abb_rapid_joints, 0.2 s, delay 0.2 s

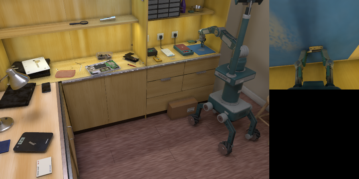R joints 11 72 43 -18 62 96, 709 -191 18, 2 -28 -96, 99 -15 6, 31. Base. Camera -1258 1770 1141, 74 -37 -56, -46 -89 -2
MoveAbsJ [11.2,72.0,42.5,-17.7,62.4,96.1], vmax, fine, tool0;
g_MoveTo 30.8;
Set_base [0.0,0.0,0.0];

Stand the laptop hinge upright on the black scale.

MoveAbsJ [10.4,60.9,53.5,-19.2,61.8,92.6], vmax, fine, tool0;
g_MoveTo 25.2;
Set_base [0.0,-0.1,0.0];
